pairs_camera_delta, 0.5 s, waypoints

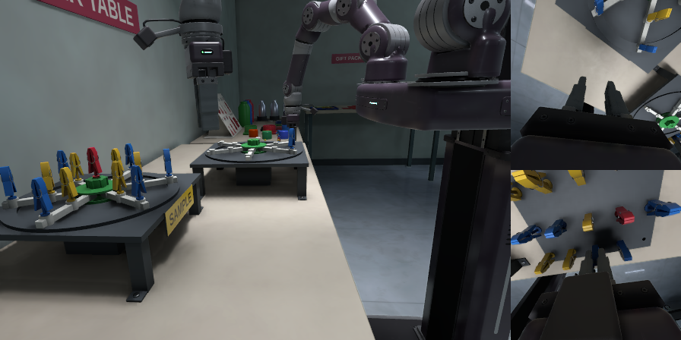R 157 -114 1278, 3 96 27, 9 -27 96, 11. L -82 -83 524, 4 96 27, -29 -24 92, 36. Base. Camera 291, -3 -96 -27

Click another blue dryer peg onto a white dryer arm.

R: position x=-8 y=-61 z=-34 rotation rx=+0.1 ry=+0.0 rz=+0.0 grip=-11 | L: position x=+0 y=+0 z=+0 rotation rx=+0.1 ry=+0.0 rz=+0.0 | base forward=+0 left=+0 turn_left=+0.0
